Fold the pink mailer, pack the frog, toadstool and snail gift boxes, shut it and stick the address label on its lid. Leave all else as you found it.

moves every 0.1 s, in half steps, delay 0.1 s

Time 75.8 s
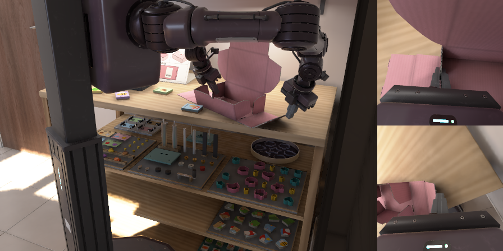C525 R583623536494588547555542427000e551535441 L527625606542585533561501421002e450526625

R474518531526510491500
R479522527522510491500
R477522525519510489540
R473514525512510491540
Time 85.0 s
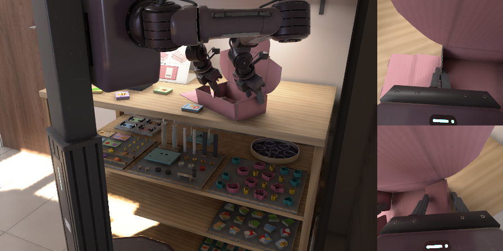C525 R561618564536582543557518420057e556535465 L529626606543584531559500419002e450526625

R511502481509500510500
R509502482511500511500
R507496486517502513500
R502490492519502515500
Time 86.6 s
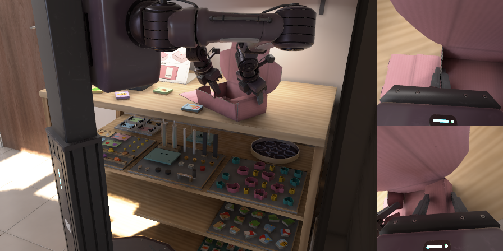C525 R560619565531581550555528421054e556537461 L529626606543585532559500419002e450526625

R498526498473500483500
R498522496479500487500
R500520494
hold
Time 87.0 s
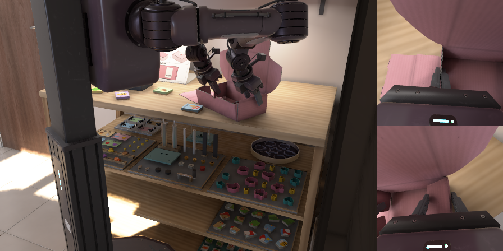C525 R560620566539583540557513419055e556536472 L529626606543585531559500419002e450526625

R500520494
hold
R502510494502498506500e503500488
R504496492515498515500e503500448
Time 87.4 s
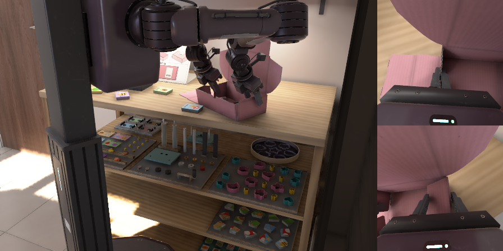C525 R560620566537583542557515419055e556536470 L529626606543584532559500419002e450526625

R506484490523498519500
R504474490527500521500
R502474494529500519500
R502476498527500519500
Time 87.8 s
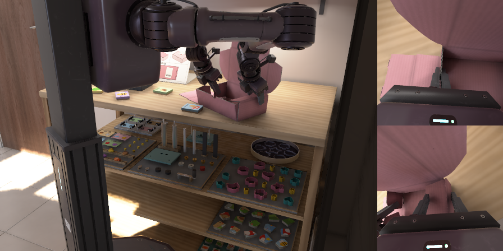C525 R561616564525578558553539425054e555538453 L529626606543585532559500419002e450526625

R500482498519500513500
R498490500510500504500
hold
hold
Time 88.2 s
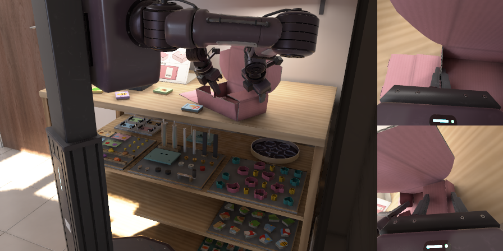C525 R561614564520574565550549429054e553539447 L529626606543585532559500419002e450526625

R500500500498500500500
R502502498492500494500
R502506496487500489500
R498516496494500496500
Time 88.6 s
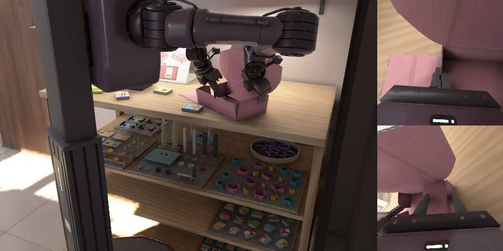C525 R562615564523576561552543426054e554538450 L529626606543585532559500419002e450526625

R498524498504500504500
R498522498508500506500
R498518498508500504500
R496518500502500502500
